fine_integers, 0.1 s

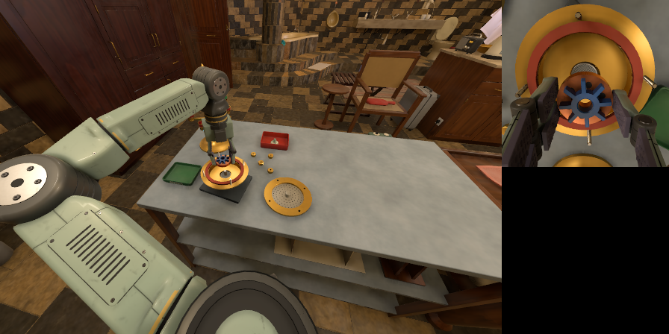R 688 69 141, 0 0 -100, -26 97 0, 52. Base. Head -3 44. Camera 238 -5 526, 72 -4 -69, -5 -100 0
68778,6913,14052,4093,-31130,-17,5220,0,0,0,-548,7661

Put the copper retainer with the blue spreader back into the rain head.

68769,6915,13556,4104,-31134,-4,4296,1,0,3,-560,7655
